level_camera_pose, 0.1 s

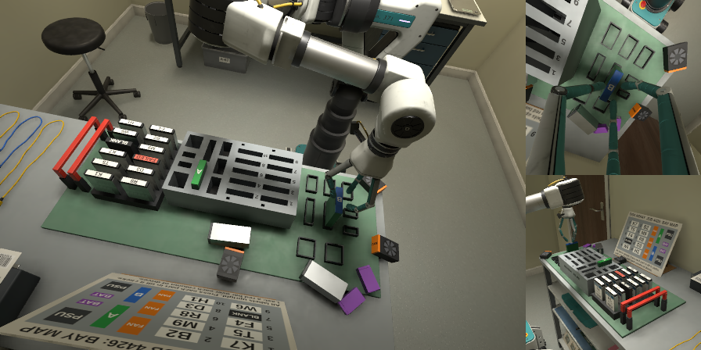R 266 585 334, 0 100 0, 98 0 -18, 36, tips 0 -25 200, 21 12 199, -21 12 199. Base. Camera 1538, 8 83 55, 100 -10 0
R566646333500600500598500482036t500500500i500500500m500500500 B500500500

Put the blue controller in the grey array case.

R567648334500600500598500482037
